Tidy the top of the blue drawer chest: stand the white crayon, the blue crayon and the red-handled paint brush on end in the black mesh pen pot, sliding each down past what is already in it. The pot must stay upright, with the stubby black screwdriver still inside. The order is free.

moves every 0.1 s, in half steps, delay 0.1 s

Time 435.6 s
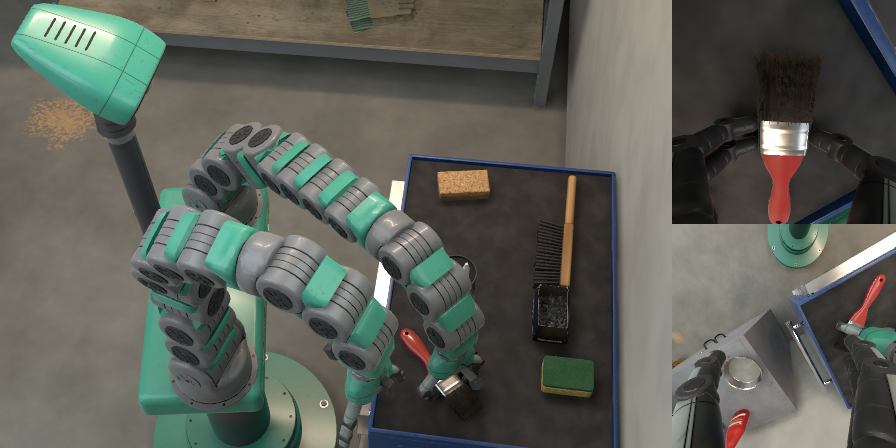C554 R498870421500600500557500582126t500425646i512574647m488574647e442793450 L535925457500600500418500443050t500534634i512467634m488467634e494845504

Lt500500501i500504498m500504498
Lt500500503i500501500m500501500
Lt500493501i500505499m500505499
Lt500486498i500509498m500509498
Lt500484495i500511496m500511496
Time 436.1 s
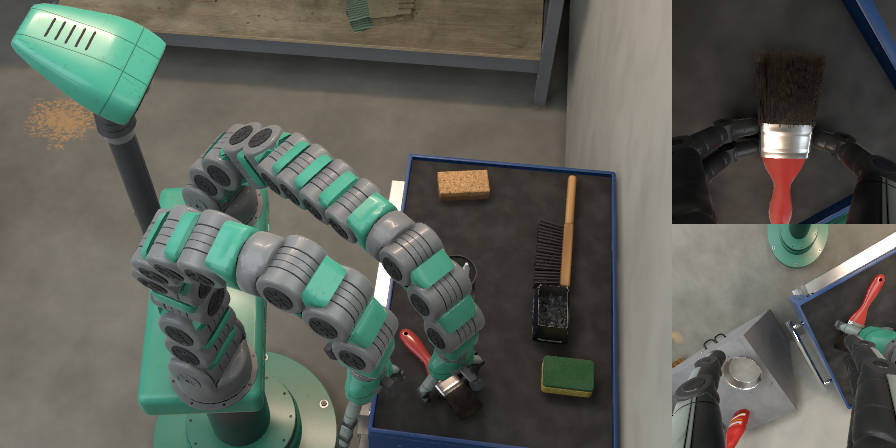C554 R498870421500600500557500582126t500425646i512574647m488574647e442793450 L535925457500600500418500443048t500534632i512469631m488469631e494845504

Lt500485496
L500490502t500485491i500513495m500513495
L500472502
L501446506
L502424513498502500500
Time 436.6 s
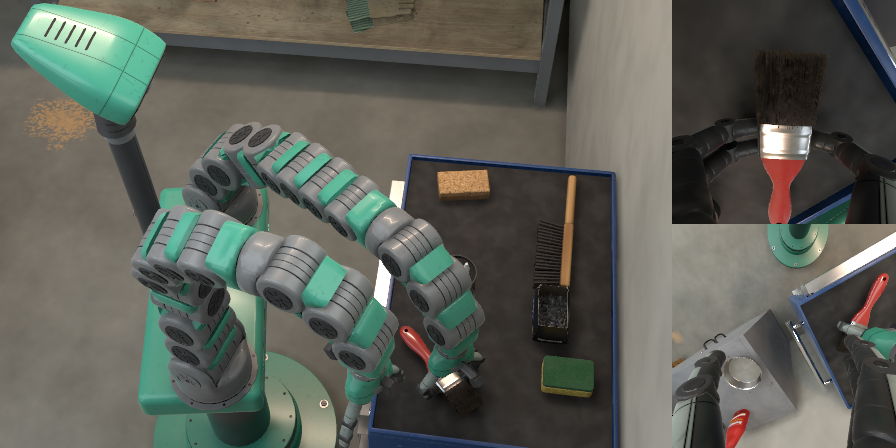C554 R498870421500600500557500582126t500425646i512574647m488574647e442793450 L535921457500600500418500443045t500532630i512470631m488470631e494844504

L504408521485506501500
L504398529473512501500
L507398538465514499500
L508402542462516498500
L507408548462516498500
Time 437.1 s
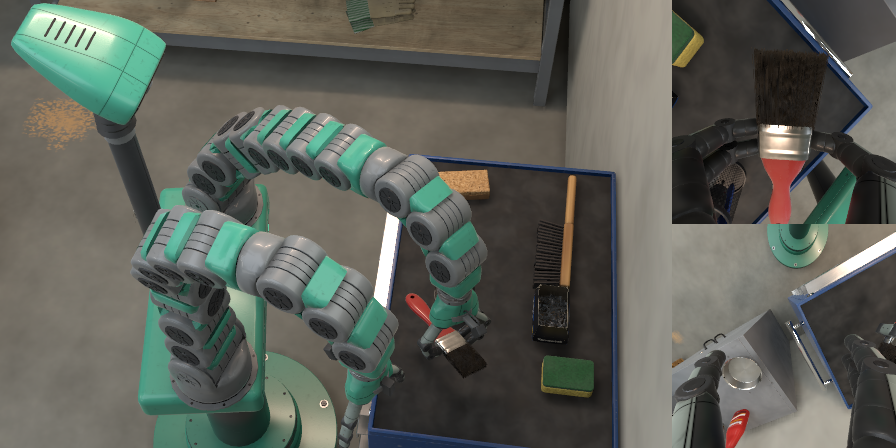C554 R498870421500600500557500582126t500425646i512574647m488574647e442793450 L536895464500598478413489452045t500532630i512470631m488470631e490826519

L508408553460516498500
L509412557456518495500
L510418561454518493500
L509422565455516491500
L511434567455516491500
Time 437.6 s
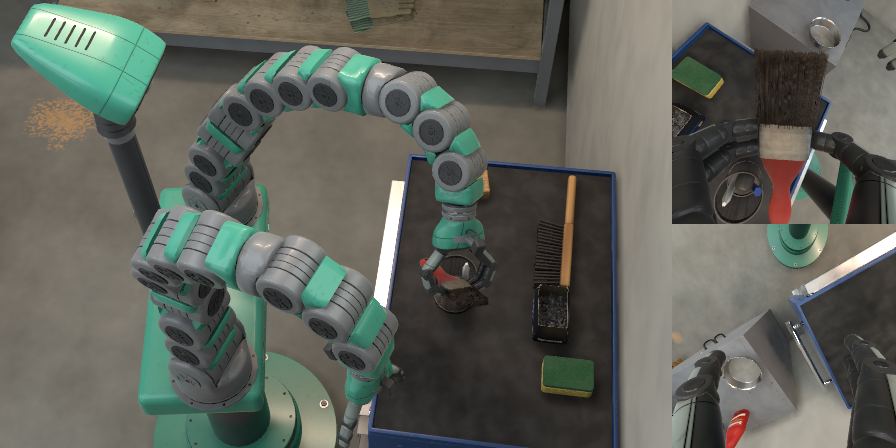C554 R498870421500600500557500582126t500425646i512574647m488574647e442793450 L538871479498581441406478474045t500532630i512470631m488470631e487810551

L511440569451516488500
L511454569449514488500
L509462565448512486500
L508476561446510483500
L508490551449508482500
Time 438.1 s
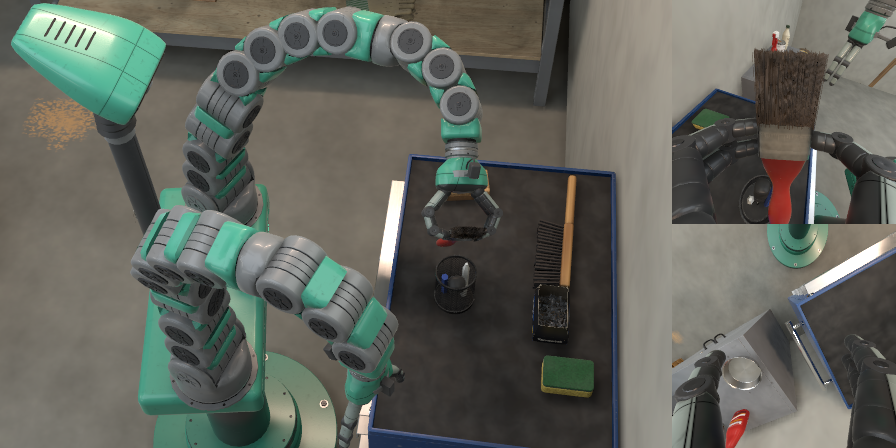C554 R498870421500600500557500582126t500425646i512574647m488574647e442793450 L540857496496545411401484496045t500532630i512470631m488470631e489816588

L506498540453508482500e518588583
L505508525462506486500e518576555
L505514517471502490500e513558535
L504510511483500493500e508534520
Le505514507
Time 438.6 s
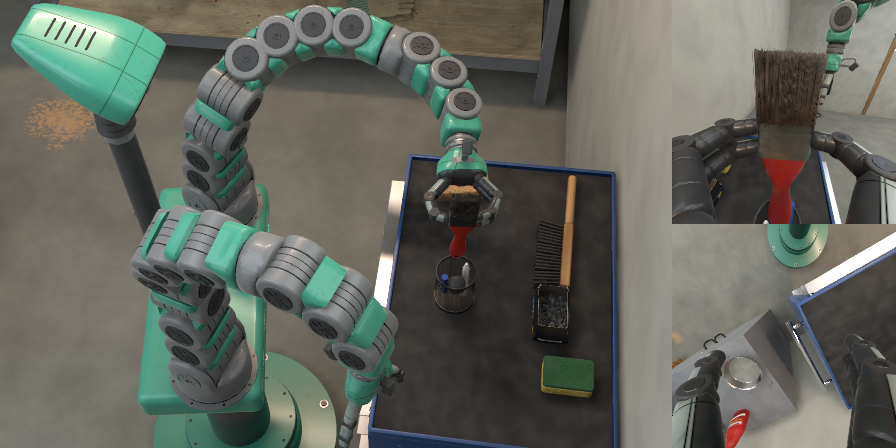C554 R498870421500600500557500582126t500425646i512574647m488574647e442793450 L542857504496510401400498504045t500532630i512470631m488470631e493837609

L500500500500502500500
hold
L500500500500500500500
L497502504498496500500
L493506507498492500500e482496517
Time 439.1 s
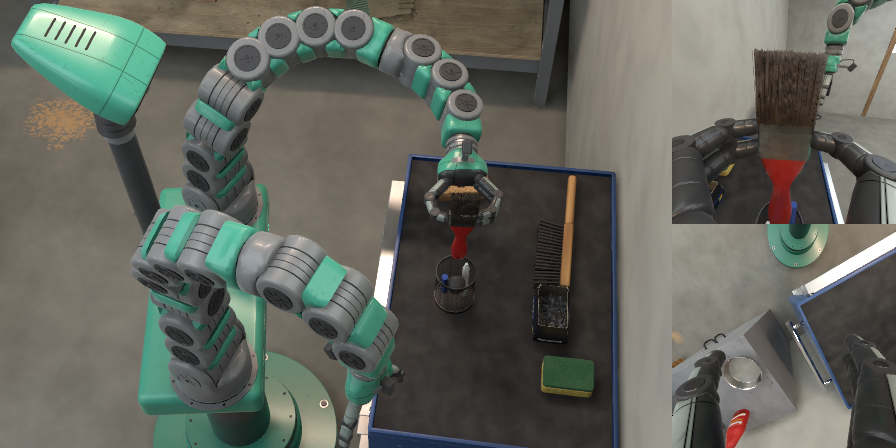C554 R498870421500600500557500582126t500425646i512574647m488574647e442793450 L542857505496508400400499504045t500532630i512470631m488470631e494839610

L491514506500490498500e480494518
L493524507500490498500e482500517
R500500500 L497532505500492500500e492506511
L499540504e503512507
L500542502e508514502
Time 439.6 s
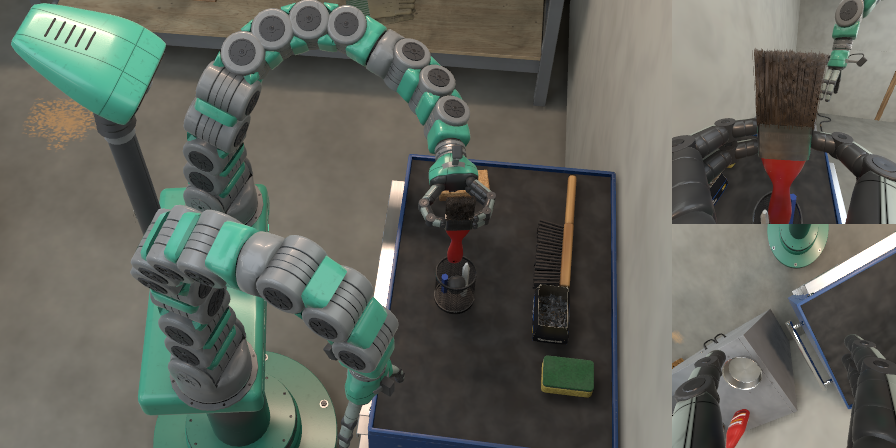C554 R498870421500600500557500582126t500425646i512574647m488574647e442793450 L540863506504507400400499496045t500532630i512470631m488470631e490840614

L500540502e510512500
L499540504e510514502
L501540504e509520504
L501540504e512520502
L499542504e513514498
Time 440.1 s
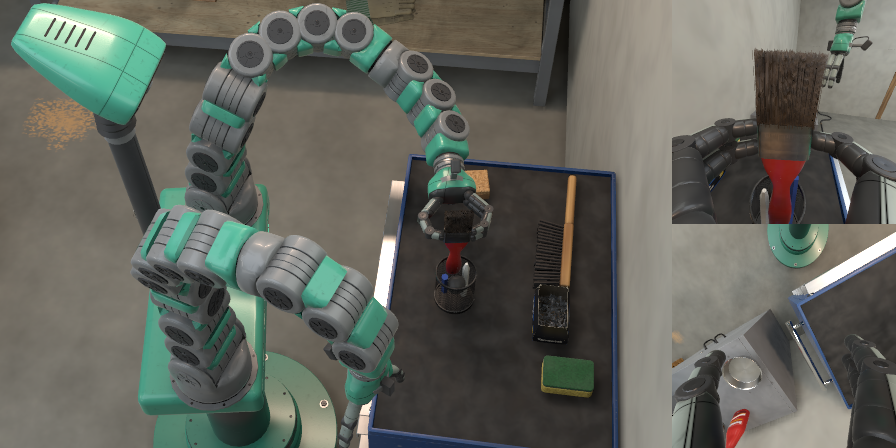C554 R498870421500600500557500582126t500425646i512574647m488574647e442793450 L540874507504507400400499496045t500532630i512470631m488470631e493845615

L500542502e513514498
L500542502e512520500
L500536502e510522502
L501530504t500486495i500512496m500512496e509520504
L502524502t500493498i500506499m500506499e507516504
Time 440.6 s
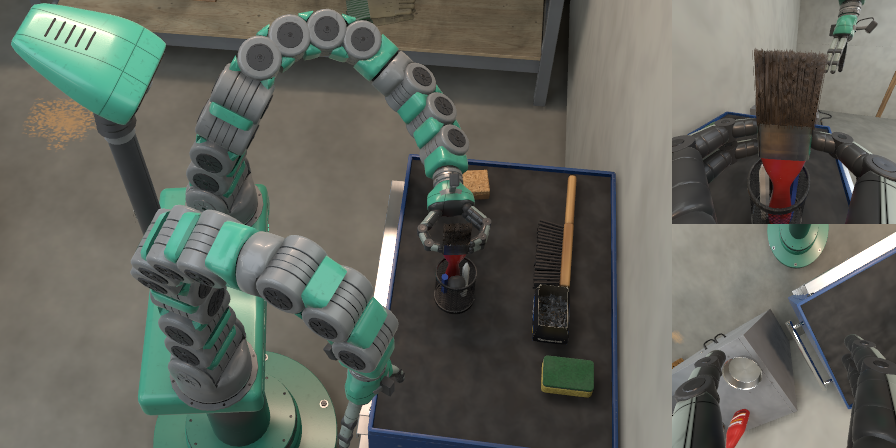C554 R498870421500600500557500582126t500425646i512574647m488574647e442793450 L540885508504507400400499496045t500532630i512470631m488470631e496850615

L500518502t500501500i500501500m500501500e506510501
L500512502i500499500m500499500e504506501
Lt500501500i500498500m500498500e502502500
Lt500501501i500498501m500498501
Lt500502501i500497503m500497503
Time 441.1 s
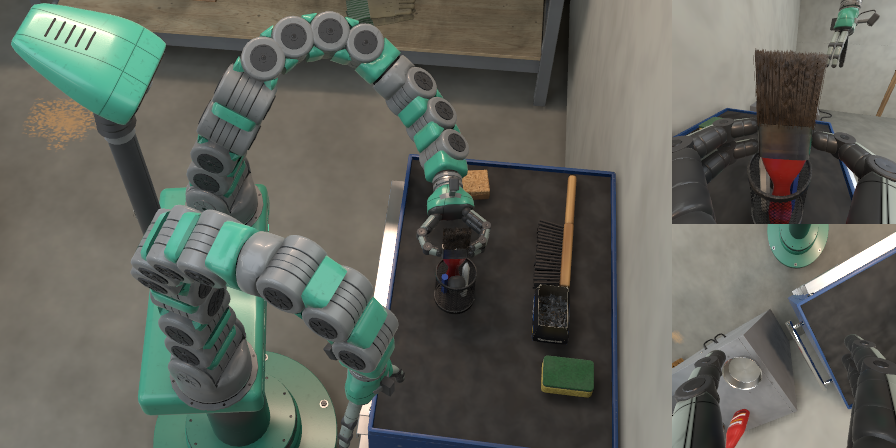C554 R498870421500600500557500582126t500425646i512574647m488574647e442793450 L540889508504508400400499496049t500534630i512468631m488468631e497853616

Lt500507508i500493510m500493510
L500500502t500514514i500491513m500491513
L500498508t500513513i500492510m500492510
L500494520t500508507i500493506m500493506
L500490533i500494503m500494503
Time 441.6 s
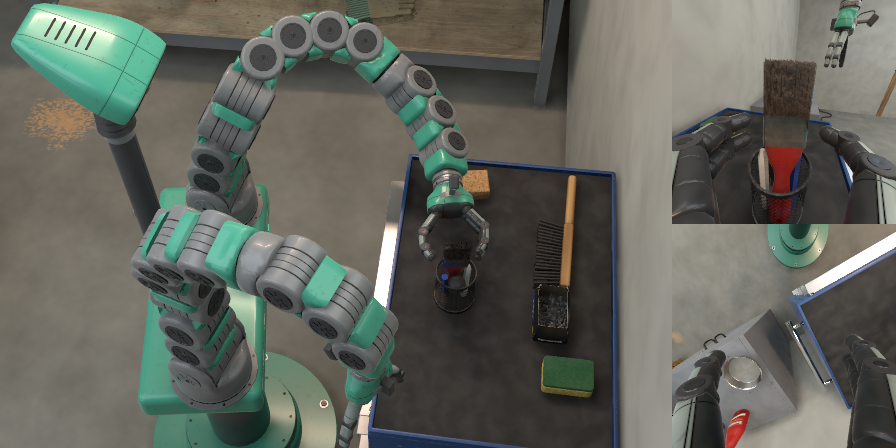C554 R498870421500600500557500582126t500425646i512574647m488574647e442793450 L540888510504508400400499496075t500549644i512457644m488457644e497853617

L497482544502500498500
L496474558508500500500
L498464563516500501500t500499500
L498458561524502501500
L497456555528502502500
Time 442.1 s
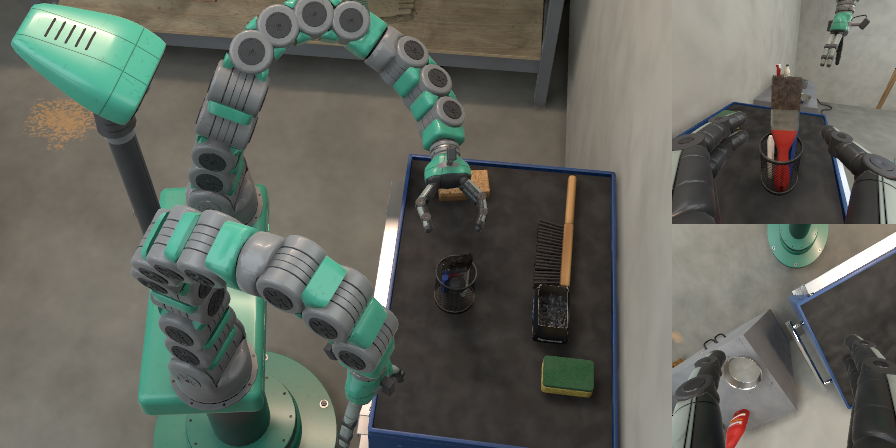C554 R498870421500600500557500582126t500425646i512574647m488574647e442793450 L540882524505517402400500495081t500549645i512452647m488452647e490844623

L497458546524500501500
L500462539516500501500
L500468531508502500500
L498480518
L499492506500500500500
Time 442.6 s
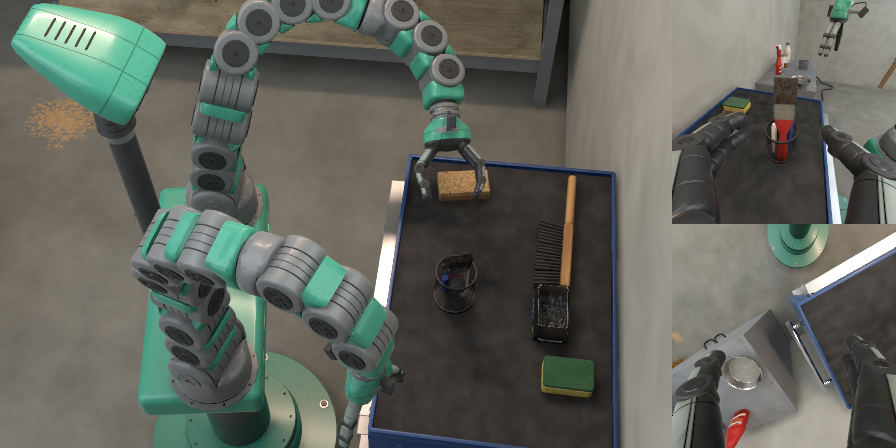C554 R498870421500600500557500582126t500425646i512574647m488574647e442793450 L539872535504533406400500496080t500549645i512452647m488451647e482825621

hold
L500500500
hold
hold
hold
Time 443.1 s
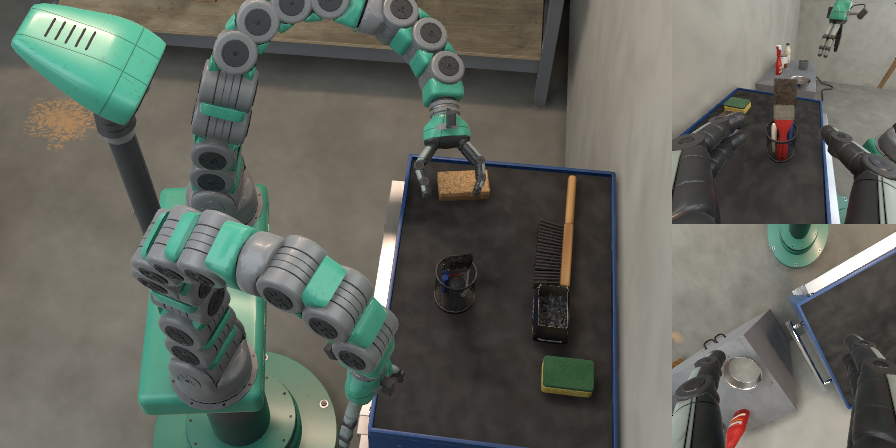C554 R498870421500600500557500582126t500425646i512574647m488574647e442793450 L539871535504533406400500496080t500549645i512452647m488451647e481824622

hold
hold
hold
hold
hold
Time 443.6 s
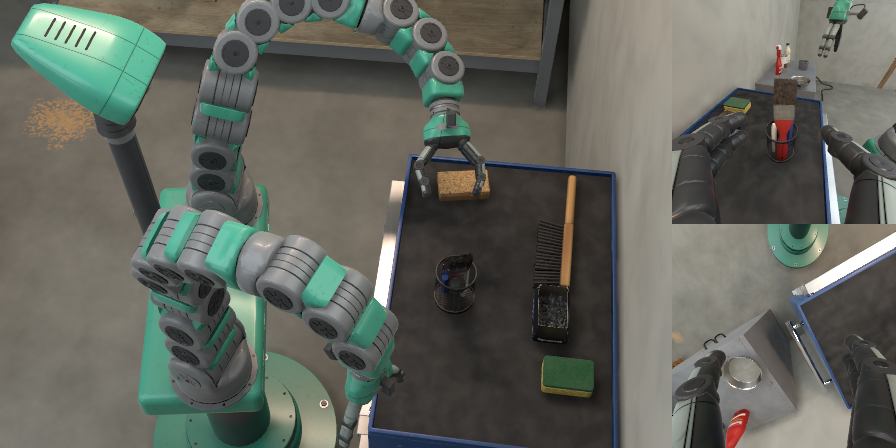C554 R498870421500600500557500582126t500425646i512574647m488574647e442793450 L539871535504533406400500496080t500549645i512452647m488451647e481824622

done
